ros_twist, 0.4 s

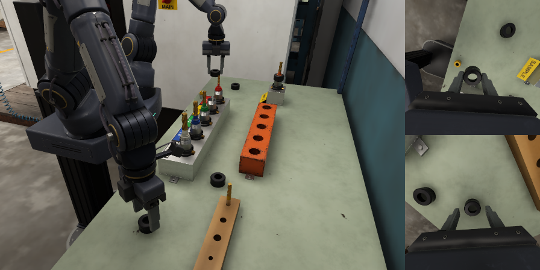R 395 -402 888, 1 -1 -100, 85 -52 1, 61. L 341 333 978, 0 0 -100, 95 30 0, 41. Base. Camera 648 -771 1369, -26 81 -53, 95 32 1

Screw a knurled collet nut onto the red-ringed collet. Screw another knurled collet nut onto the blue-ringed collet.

right_twist: {linear: {x: 0.000, y: -0.001, z: -0.036}, angular: {x: 0.00, y: 0.00, z: 0.00}}
right_gripper: {position: 0.061}
left_twist: {linear: {x: 0.000, y: 0.000, z: 0.000}, angular: {x: 0.00, y: 0.00, z: 0.00}}
left_gripper: {position: 0.031}
cmd_vel: {linear: {x: 0.000, y: 0.000}, angular: {z: 0.000}}
